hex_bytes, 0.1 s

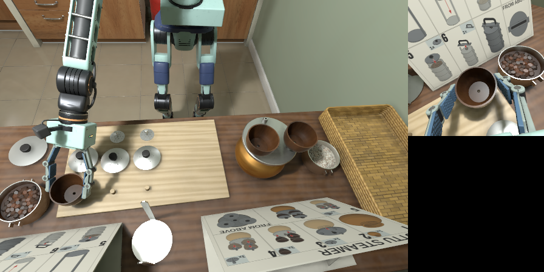R -311 605 193, -12 68 -72, -99 -1 16, 85. Camera 684, 8 85 53, 100 -9 0

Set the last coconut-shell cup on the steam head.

8297FF7D980080080076B
